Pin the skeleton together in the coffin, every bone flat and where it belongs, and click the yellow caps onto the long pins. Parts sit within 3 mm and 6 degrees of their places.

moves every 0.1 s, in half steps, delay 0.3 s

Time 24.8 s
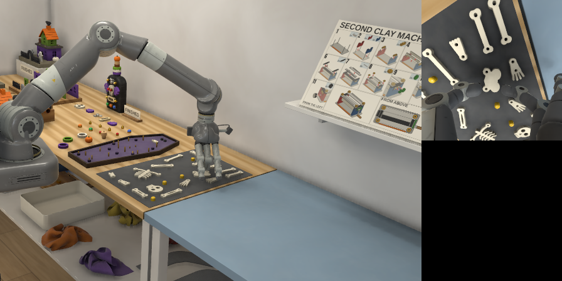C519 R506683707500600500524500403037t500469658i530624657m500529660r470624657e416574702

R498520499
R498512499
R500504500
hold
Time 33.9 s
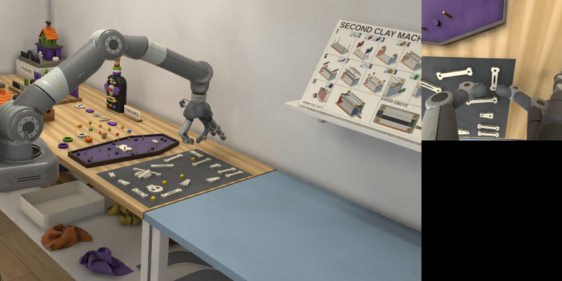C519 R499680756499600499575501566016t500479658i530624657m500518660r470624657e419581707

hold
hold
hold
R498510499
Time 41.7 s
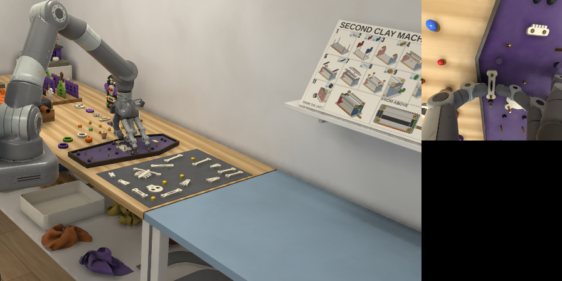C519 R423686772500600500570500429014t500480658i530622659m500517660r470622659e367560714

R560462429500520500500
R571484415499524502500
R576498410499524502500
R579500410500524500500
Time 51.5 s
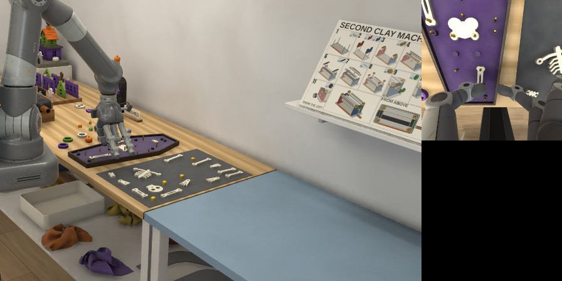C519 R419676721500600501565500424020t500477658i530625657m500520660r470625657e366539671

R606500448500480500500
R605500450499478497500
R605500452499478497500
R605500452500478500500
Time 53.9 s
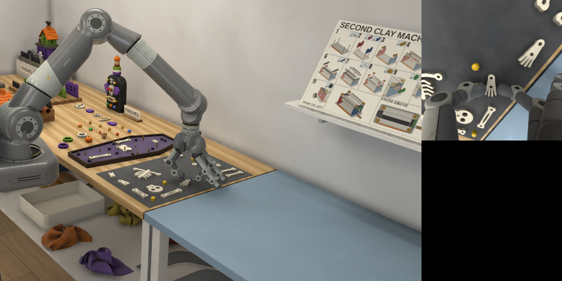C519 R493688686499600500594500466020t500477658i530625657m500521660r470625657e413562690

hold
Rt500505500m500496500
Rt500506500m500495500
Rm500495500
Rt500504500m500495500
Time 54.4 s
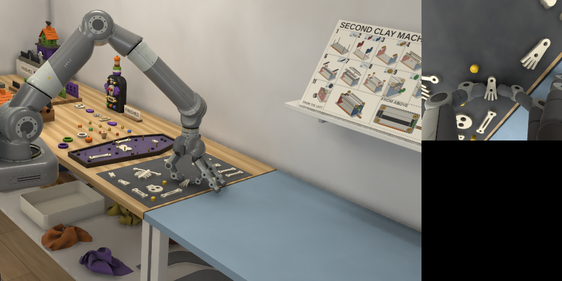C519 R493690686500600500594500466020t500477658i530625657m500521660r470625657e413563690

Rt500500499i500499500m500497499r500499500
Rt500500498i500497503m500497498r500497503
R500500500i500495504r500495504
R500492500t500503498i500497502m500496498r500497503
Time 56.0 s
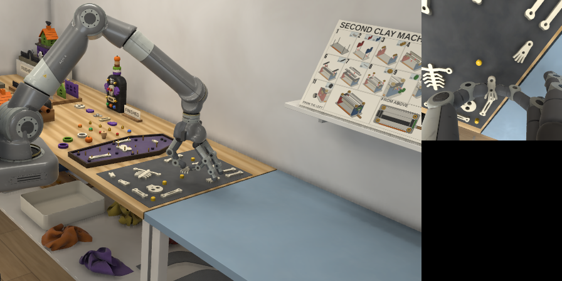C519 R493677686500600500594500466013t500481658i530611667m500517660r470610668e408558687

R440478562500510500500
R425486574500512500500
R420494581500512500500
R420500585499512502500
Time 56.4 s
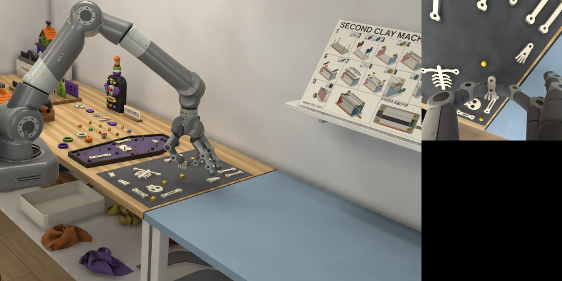C519 R487672692500600500593500463013t500481658i530611667m500517660r470610668e400554689

R420500585499514502500
R418500584500514500500
R418500584500512500500
R419500582499512502500
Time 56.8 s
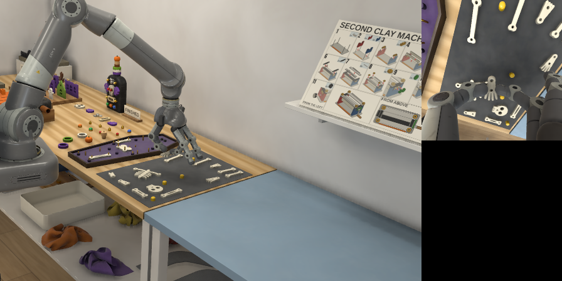C519 R470671710500600500589500454013t500481658i530611667m500517660r470610668e386549691

R421500583501512503500
R418500584502512501500e456500516
R418500584500514500500e455504518
R418500584500514500500e460506518
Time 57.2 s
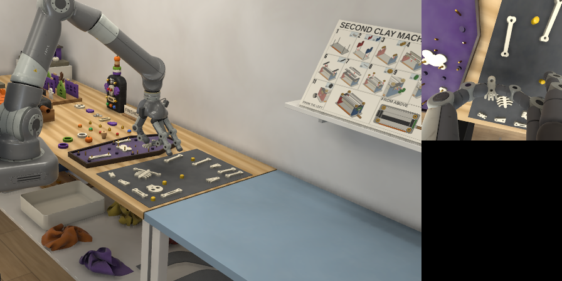C519 R452671728500600500583499445013t500481658i530611667m500517660r470610668e376548693

R421500582502512501500
R421504583501512503500
R422514580501512503500
R437532565500510500500
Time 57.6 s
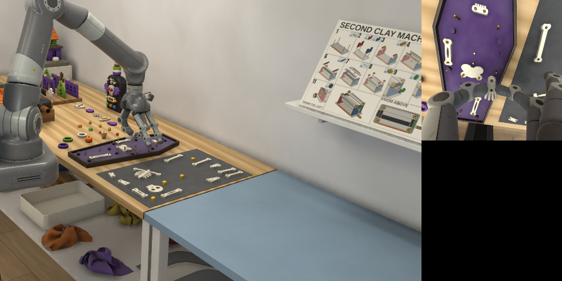C519 R435671745501600499578499437013t500481658i530611667m500517660r470610668e368548696

R455544545500506500500
R477544524502504501500
R494534508
R501518498
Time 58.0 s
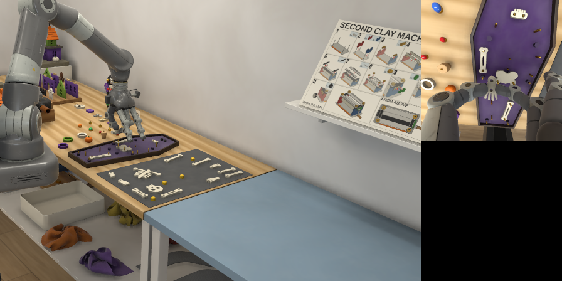C519 R418676763500600499572499430013t500481658i530611667m500517660r470610668e361553705

R501506498
R501502498
hold
hold
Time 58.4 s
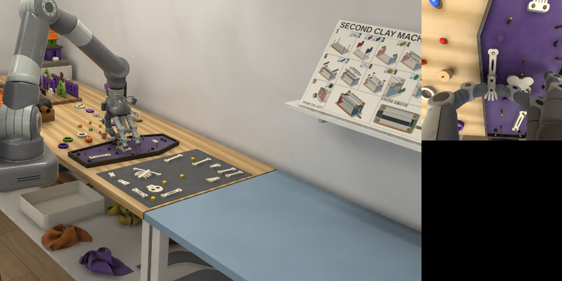C519 R416682765500600500571500429013t500481658i530611667m500517660r470610668e361555707

hold
hold
R500500500
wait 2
R500502500
R500506500
R500508500
R500508500
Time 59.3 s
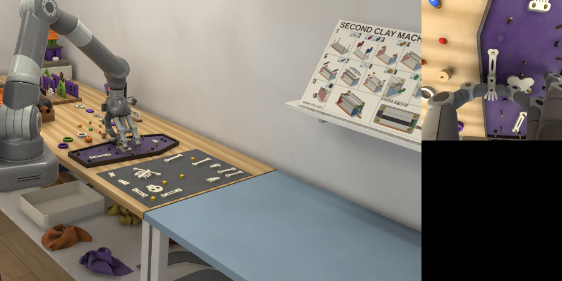C519 R416683765500600500571500429013t500481658i530611667m500517660r470610668e361555708

R500508500
R500508500
hold
R501504498
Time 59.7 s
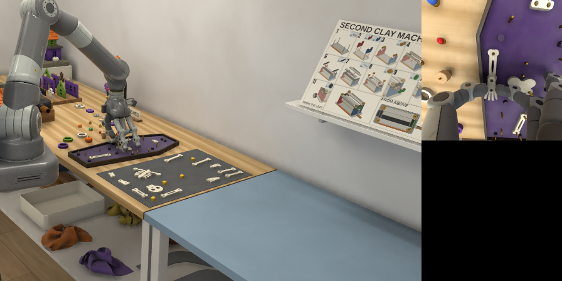C519 R416684765500600500571500429013t500481658i530611667m500517660r470610668e361556708

hold
hold
hold
R500498500t500501499m500498499
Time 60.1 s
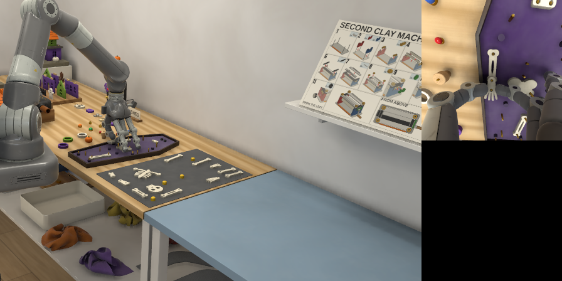C519 R416686765500600500571500429013t500481658i530611667m500517660r470610668e361556709

R500496500t500500499m500499500
Rt500498500m500502500
R500498500t500497500m500503500
Rt500497500i500502499m500504500r500502499
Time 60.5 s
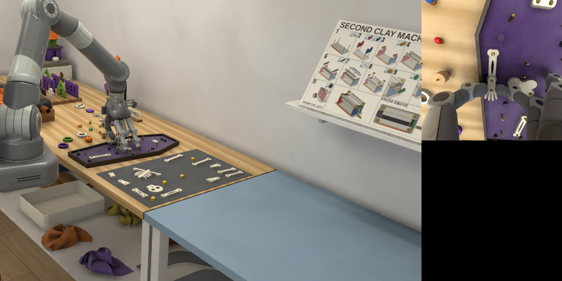C519 R416685765500600500571500429013t500480658i530611667m500517660r470610668e361556709

Ri500507495r500508495
Ri500510493r500510493
Ri500509493r500510493
R500498500i500506494r500507494
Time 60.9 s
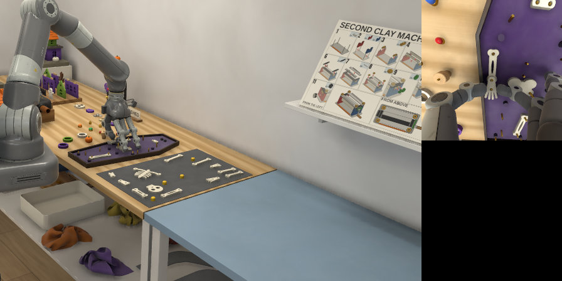C519 R416685765500600500571500429018t500478658i530613667m500520661r470612667e361556709

R500484500i500504497
R503468495t500501500i500503497m500499499r500503498
R517458470t500502499i500501500m500496498r500500501
R536456442t500502500i500501499m500498500r500501499
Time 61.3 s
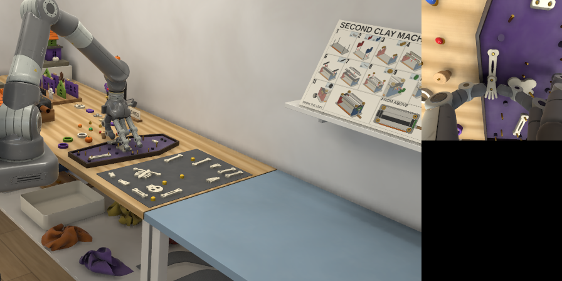C519 R416684765500600500571500429020t500477658i530623659m500521661r470623658e361555708

R552470419t500502499i500499501m500497499r500499501
R560488407t500504498i500494505m500494497r500496503
R564498402500498500500t500500501i500501499m500501500r500504496
R563500400i500502498r500505496e524488470
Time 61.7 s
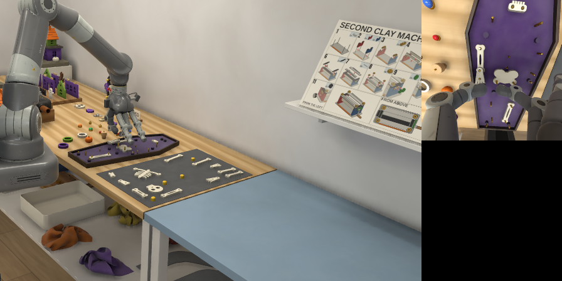C519 R422676756500600500571500429016t500479657i530624657m500518660r470623659e362551701

R563500400t500499501r500506495
R562500403m500501501r500504496
R564500402r500501499
R563500400498498499500
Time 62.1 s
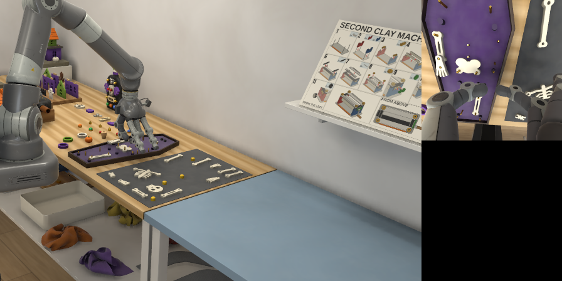C519 R437675731500600501571501430015t500480658i530624657m500518659r470624658e370546691

R562500402
R562498402
R562500402
R562500402
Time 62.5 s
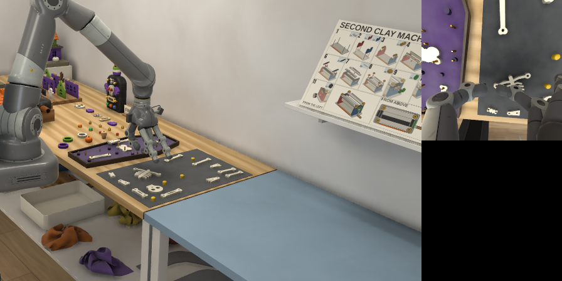C519 R451675709500600501572501431015t500480658i530625657m500518660r470625657e377545686

R564500402
R562500402
R562502402498498499500
R562504403
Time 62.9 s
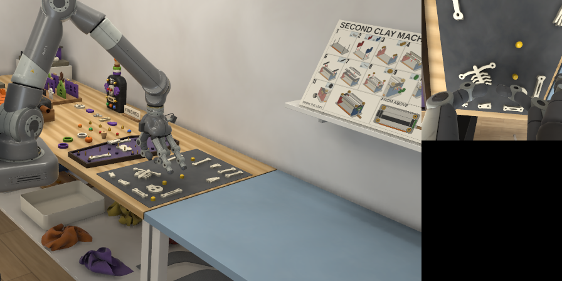C519 R464675690500600501572501431015t500480658i530625657m500518660r470625657e384546684

R553516417
R542528434e554526504
R525530463
R509528487
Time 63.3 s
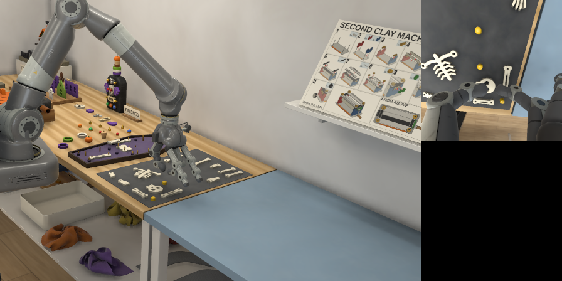C519 R479677666499600500573501432015t500480658i530625657m500518660r470625657e399551681

R501518498
R499510502
hold
hold
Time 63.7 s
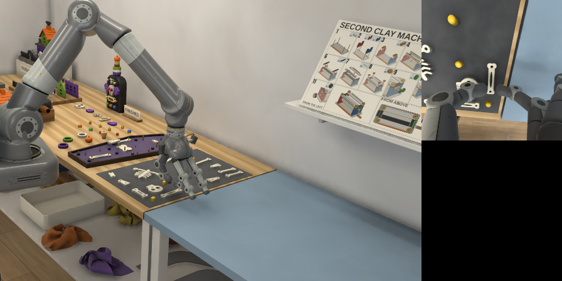C519 R482683661500600500573500431015t500480658i530625657m500518660r470625657e406555682

hold
R500510500
R500520500
R500526500
R498524499
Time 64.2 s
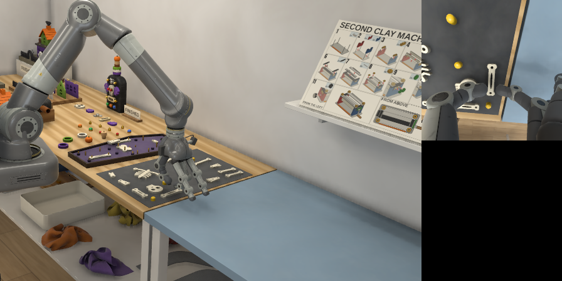C519 R482683661500600500573500431015t500480658i530625657m500518660r470625657e406555683

R498518499
R500512500
hold
hold
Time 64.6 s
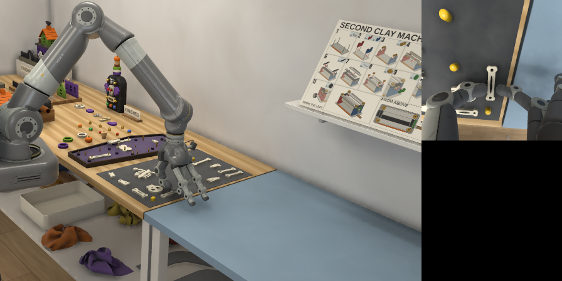C519 R482689661500600500573500431015t500480658i530625657m500518660r470625657e409557684

Rt500504500m500496500
Rt500505500m500495500
Rm500495500
Rt500504500m500495500
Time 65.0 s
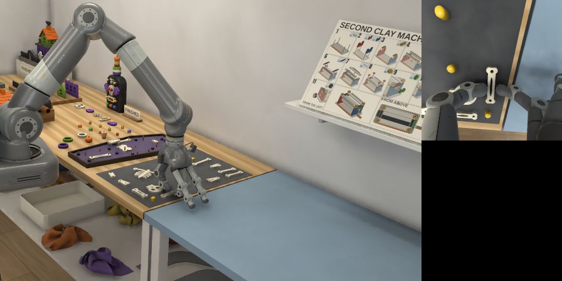C519 R482690661500600500573500431015t500480658i530625657m500518660r470625657e409557684

Rt500499500m500499500
Rt500500499i500496504m500497498r500497503
R500500500i500494505r500494505
R500492500t500502499i500493506m500496498
R500480500i500493505m500497499r500495504
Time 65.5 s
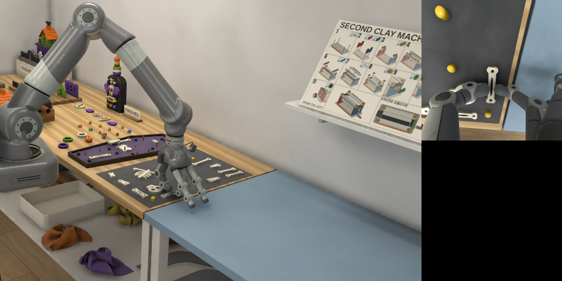C519 R482690661500600500573500431008t500483658i530625657m500514661r470625657e409557684

R500466500i500493505r500494504
R499454502i500494505r500494504
R500452500i500496503r500494504
R500458500
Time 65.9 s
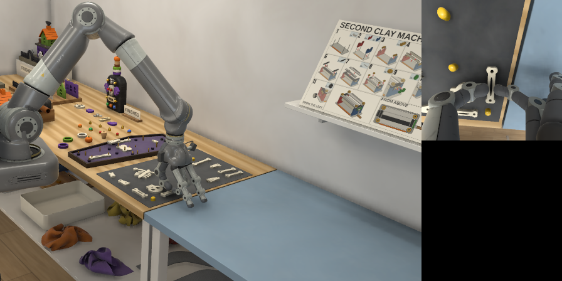C519 R482687661500600500573500431007t500483658i530616664m500514660r470618663e407555683

R500478500
hold
hold
hold
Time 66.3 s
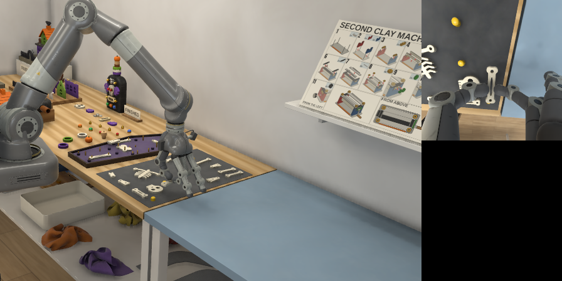C519 R482678661500600500573500431007t500483658i530611667m500514660r470612667e403552681

hold
R496486504
R487474513
R460472536
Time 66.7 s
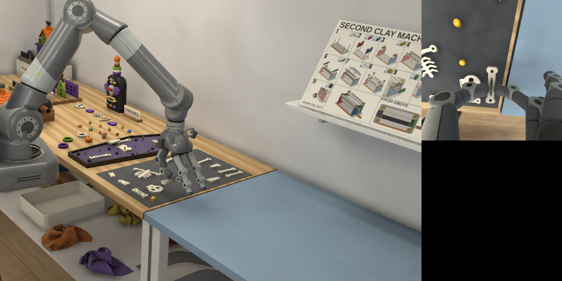C519 R482677661500600500573500431007t500483658i530611667m500514660r470611667e403552681

R437476558500498500500
R422486571
R415496576499498502500
R412500577
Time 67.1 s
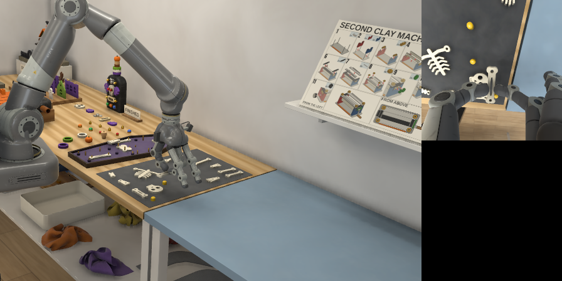C519 R476672667500600500573500432007t500483658i530611667m500514660r470611667e396549680

R413500580
R413500580502498501500
R412500577
R412498577501498503500
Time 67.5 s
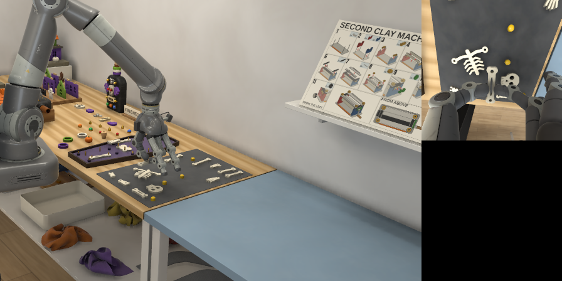C519 R457671684501600499574499432007t500483658i530611667m500514660r470611667e380542675

R413498580
R414500578499498502500
R412500577
R414500578502498501500
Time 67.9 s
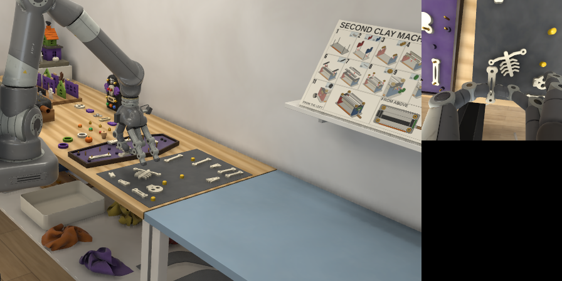C519 R435671704500600500575500434007t500483658i530611667m500514660r470611667e370539665

R414502578
R414506578
R418512575501498503500
R432530560
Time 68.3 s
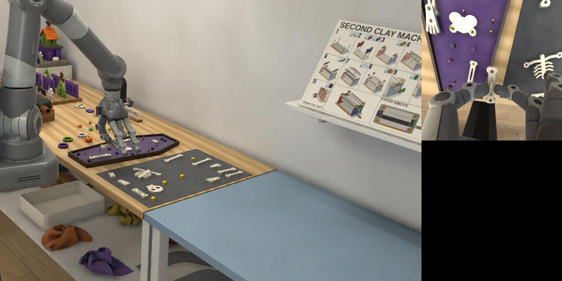C519 R416671721501600499576499435007t500483658i530611667m500514660r470611667e366538664

R452546543e480512557
R475544523e484512550
R494532508
R503518499
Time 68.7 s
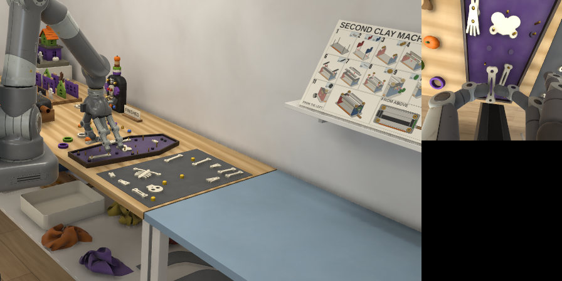C519 R400678735500600499576499435007t500483658i530611667m500514660r470611667e363540675

R503508499
R501502498
hold
hold
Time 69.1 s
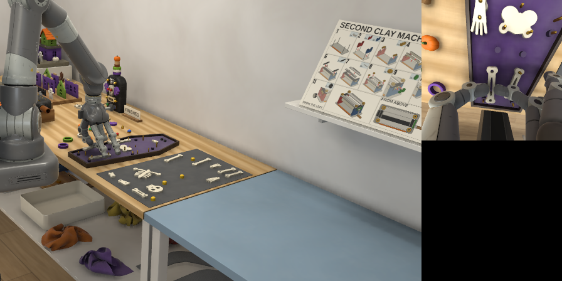C519 R400682736500600500576500435007t500483658i530611667m500514660r470611667e362542679

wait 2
R500502500
hold
R500500500
hold
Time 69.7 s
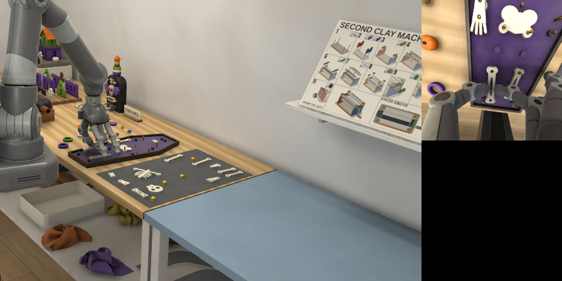C519 R400683736499600500576500435007t500483658i530611667m500514660r470611667e362542679

hold
R500502500
R500506500
R500508500
R500508500
R501510498
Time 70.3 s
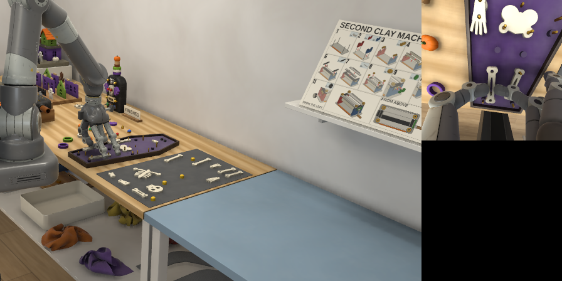C519 R400683736499600500576500435007t500483658i530611667m500514660r470611667e362542680

R501512498
R500512500
R500512500
R501512498
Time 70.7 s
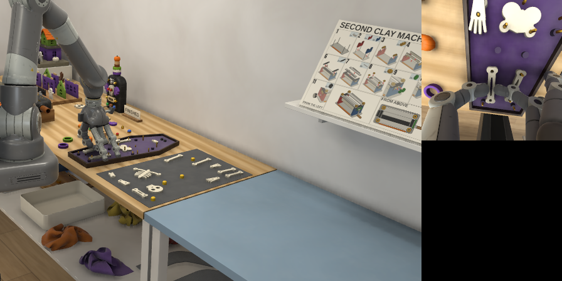C519 R400685736500600500576500435007t500483658i530611667m500514660r470611667e362542682

R501510498
hold
hold
hold
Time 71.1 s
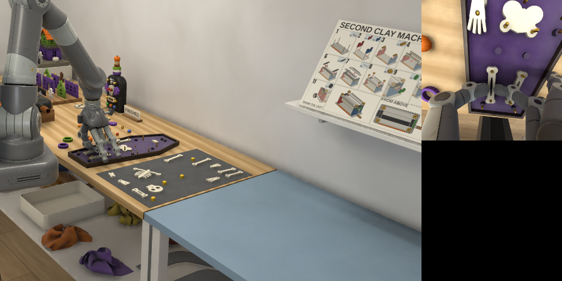C519 R400687736502600499576498435007t500483658i530615665m500514660r470611667e361543684

R499502497t500501499i500498502m500498499
R499498497t500501500i500500501m500499500
R501498498t500498500m500502500
R501498498t500497500i500502499m500503500
Rt500496500i500500499m500504500
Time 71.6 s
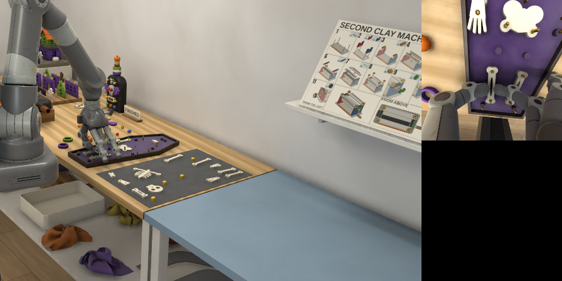C519 R400687736502600499576498435007t500483658i530616665m500514660r470611667e361543684

Ri500499501
Ri500498501
Ri500499500
R499498502i500498501
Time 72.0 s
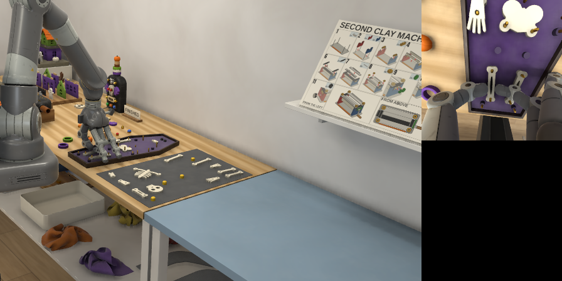C519 R400686736500600500576500435014t500480658i530616664m500517660r470611667e362543683

R497482501i500500499
R504466500t500501500i500510491m500498499r500513490
R538454501502498501500t500502500i500511491m500499499
R573450505i500510492
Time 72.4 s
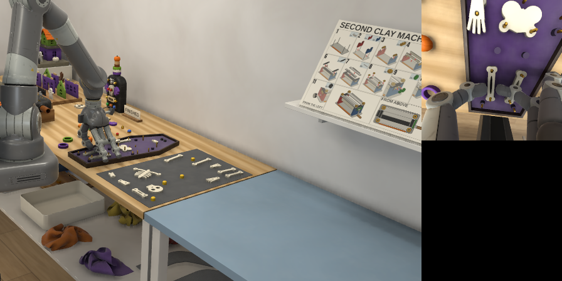C519 R400686736500600499576499435015t500479658i530613666m500518661r470611667e362543683

R604466507500498500500t500501500i500505496
R620488506i500505496
R626500507498496499500i500505496r500501499
R628500508i500505496
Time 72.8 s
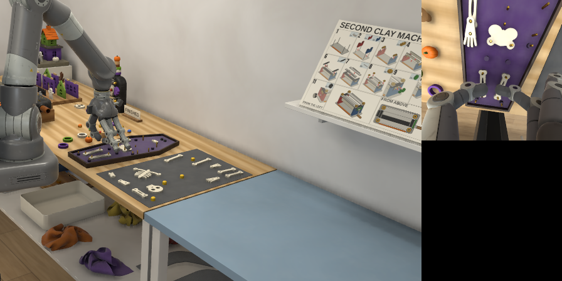C519 R411676736500600501577500436013t500481658i530618663m500517660r470623658e364541678

R626500507500498500500
R627500505500498500500
R626500507501496498500
R622504507
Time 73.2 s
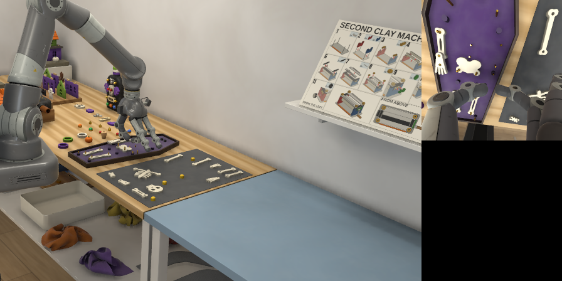C519 R442675738499600499578500438013t500481658i530624658m500517660r470624657e376549694

R612514504501498498500
R596524505
R561530503
R524532501
